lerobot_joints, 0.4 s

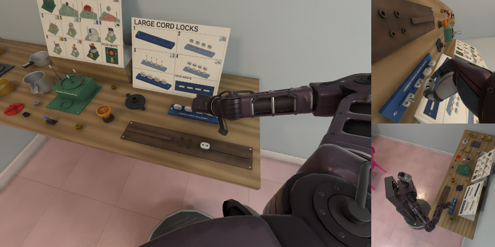R joints 80 72 -109 125 17 -41 24, 478 -245 71, 50 -37 -79, 60 80 0, 18, tips 13 18 104, 12 60 105, 6 37 55, -9 35 49, -18 34 44. Torso joints 640. Base. Head -22 54. Camera 118 -30 551, 54 -22 -81, -38 -93 0
{"j1.pos": 80.2, "j2.pos": 72.3, "j3.pos": -108.7, "j4.pos": 125.1, "j5.pos": 16.5, "j6.pos": -41.1, "j7.pos": 23.5, "grip.pos": 23, "thumb_x.pos": 12.9, "thumb_y.pos": 17.7, "thumb_z.pos": 104.3, "index_x.pos": 12.4, "index_y.pos": 60.3, "index_z.pos": 105.4, "middle_x.pos": 5.7, "middle_y.pos": 37.0, "middle_z.pos": 54.9, "ring_x.pos": -8.6, "ring_y.pos": 35.3, "ring_z.pos": 48.8, "little_x.pos": -18.2, "little_y.pos": 34.4, "little_z.pos": 44.4, "t1.pos": 639.9, "forward.pos": 0.0, "left.pos": 0.0, "turn_left.pos": 0.0, "pan.pos": -22.3, "tilt.pos": 54.5}

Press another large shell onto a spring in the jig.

{"j1.pos": 72.0, "j2.pos": 68.6, "j3.pos": -106.5, "j4.pos": 124.2, "j5.pos": -4.4, "j6.pos": -48.7, "j7.pos": 30.8, "grip.pos": 5, "thumb_x.pos": 13.4, "thumb_y.pos": 24.2, "thumb_z.pos": 103.2, "index_x.pos": 13.2, "index_y.pos": 53.8, "index_z.pos": 104.3, "middle_x.pos": 5.7, "middle_y.pos": 37.5, "middle_z.pos": 53.4, "ring_x.pos": -8.6, "ring_y.pos": 35.9, "ring_z.pos": 47.6, "little_x.pos": -18.2, "little_y.pos": 35.4, "little_z.pos": 43.1, "t1.pos": 640.0, "forward.pos": 0.0, "left.pos": 0.0, "turn_left.pos": 0.0, "pan.pos": -22.2, "tilt.pos": 54.5}
